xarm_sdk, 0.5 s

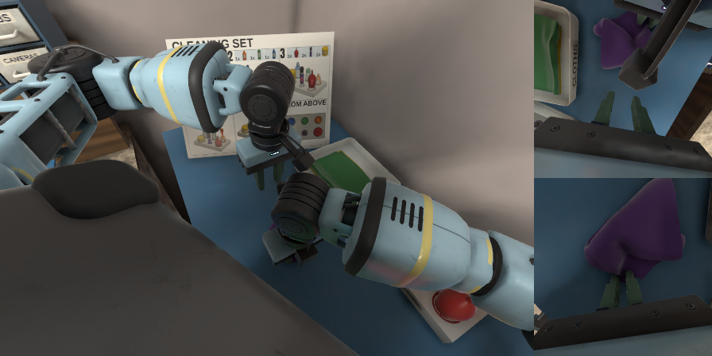R 362 103 -6, 3 -1 -100, 89 -46 3, 12. L 439 221 81, 1 -1 -100, -89 46 -1, 30. Base. Head 36 52. Camera 188 44 483, 50 36 -79, 59 -81 0
right.set_servo_cartesian([362.1, 103.0, -6.0, 178.0, -0.3, 62.6])
right.set_gripper_position(95)
left.set_servo_cartesian([438.8, 221.1, 81.5, -179.5, -0.2, -117.2])
left.set_gripper_position(233)
base.move(0.0, 0.0, 0.0)
head.move(36.0, 52.0)

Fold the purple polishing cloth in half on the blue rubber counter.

right.set_servo_cartesian([362.5, 102.3, -8.0, 178.0, -0.4, 62.6])
right.set_gripper_position(47)
left.set_servo_cartesian([439.0, 221.2, 81.4, -179.5, -0.2, -117.2])
head.move(35.9, 52.0)
